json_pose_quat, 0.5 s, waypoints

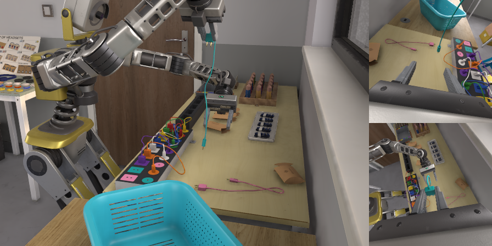R 522 -141 1203, 10 63 -77, 99 -16 0, 22. L 532 6 882, -2 -82 -57, -100 3 0, 70. Base. Camera 699 -1176 1320, -22 91 -34, 97 23 0
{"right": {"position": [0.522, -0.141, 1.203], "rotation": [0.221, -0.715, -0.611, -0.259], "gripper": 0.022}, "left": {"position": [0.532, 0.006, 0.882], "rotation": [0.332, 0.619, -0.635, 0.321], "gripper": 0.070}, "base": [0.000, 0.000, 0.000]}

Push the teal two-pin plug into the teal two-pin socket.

{"right": {"gripper": 0.000}, "left": {"position": [0.532, 0.007, 0.883], "rotation": [0.331, 0.619, -0.635, 0.321]}}
